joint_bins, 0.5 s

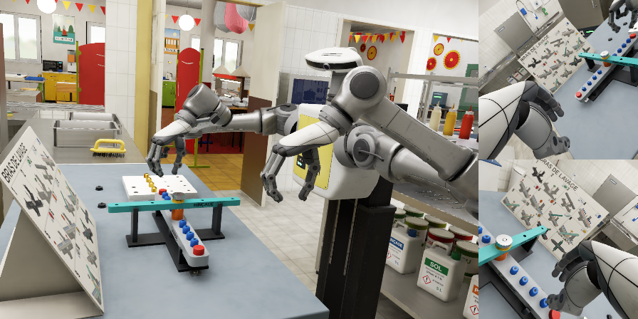R joints 75 35 -55 119 51 -98 75, 610 12 145, 1 0 -100, 97 23 1, 31, tips 15 27 134, 26 74 135, 7 74 135, -11 44 71. L joints 2 86 32 130 92 -85 26, 467 451 220, 0 0 -100, -97 26 0, 36, tips 14 -24 134, 25 -77 135, 7 -77 135, -11 -77 131. Torso joints 648. Base. Camera 842 1063 440, -38 -90 -23, -92 37 9

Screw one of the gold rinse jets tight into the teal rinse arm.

90 177 144 155 128 152 99 75 128 128 128 128 128 128 128 128 128 128 128 128 128 128 128 128 128 128 128 90 128 128 128 128 128 128 128 128 128 128 128 128 128 128 128 128
